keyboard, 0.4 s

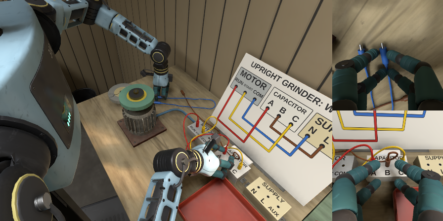R 163 558 334, 71 58 40, 52 -6 -85, 22, tips 19 -19 131, 19 19 131, -19 20 131, -19 -20 131. L -32 637 717, -2 100 0, 22 0 97, 12, tips 19 6 128, 19 -22 133, -19 -8 131, -19 7 130. Base. Camera 1453, -1 72 70, 100 2 0

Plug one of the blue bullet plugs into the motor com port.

L> z23 thumb 0 8 1 index 0 -1 0 middle 0 -1 1
